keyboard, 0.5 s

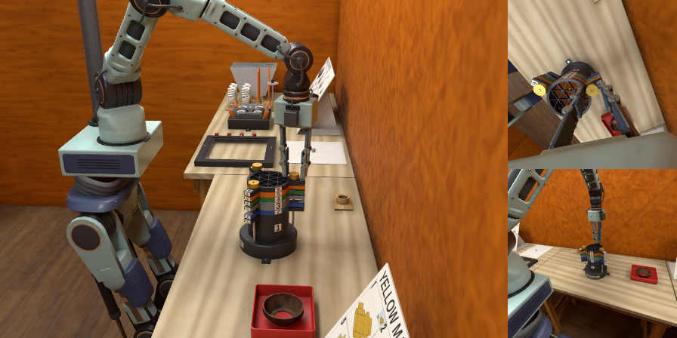R 99 495 1163, 0 100 0, 94 0 -33, 34. Base. Camera 718, 0 39 92, 100 1 0

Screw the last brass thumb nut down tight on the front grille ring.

> a1 f1 q49 x20
